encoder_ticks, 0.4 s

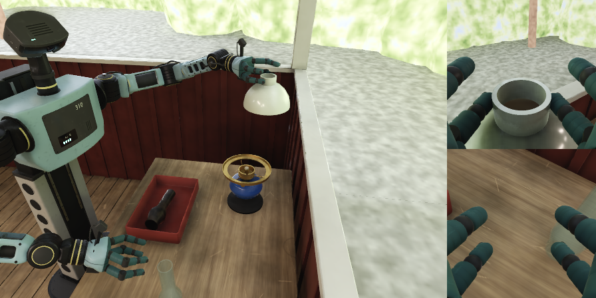R joints 83 85 -108 116 -132 0 -75, 539 -259 936, 77 52 -38, 62 -74 24, 56, tips 19 -36 131, 19 36 131, -19 36 131, -19 -36 131. L joints 88 59 -64 83 -101 24 -84, 711 296 1277, 94 -35 0, -35 -94 0, 78, tips 19 47 131, 19 -47 131, -19 -32 132, -19 32 132. Torso joints 666. Base. Camera 930 -636 1600, -31 78 -55, 93 37 0
2988,3014,823,3372,543,2048,1189,56,19,-36,131,19,36,131,-19,36,131,-19,-36,131,3045,2720,1319,2997,904,2317,1092,78,19,47,131,19,-47,131,-19,-32,132,-19,32,132,666,0,0,2048

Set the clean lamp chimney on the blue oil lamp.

2923,2975,793,3118,553,1634,1345,56,19,-37,131,19,37,131,-19,37,131,-19,-36,131,3046,2720,1319,2998,902,2317,1094,78,19,47,131,19,-47,131,-19,-21,131,-19,21,130,666,0,0,2048
